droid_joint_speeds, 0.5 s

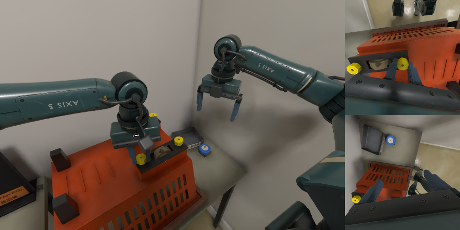R joints 87 70 -71 101 -88 106 -88, 432 -380 365, 0 0 -100, -87 -49 0, 110. L joints 103 -1 -98 85 -76 83 71, 400 -95 318, 1 -1 -100, 23 97 -1, 27. Torso joints 413. Base. Camera 108 -42 659, 73 -38 -57, -46 -89 0

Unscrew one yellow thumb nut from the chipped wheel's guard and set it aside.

[0.00, 0.00, 0.00, 0.00, 0.00, 0.00, 0.00, 0.00, 0.14, -0.02, -0.16, 0.00, 0.16, -0.15, 1.93, 0.78, 0.001, 0.000, 0.000, 0.000]
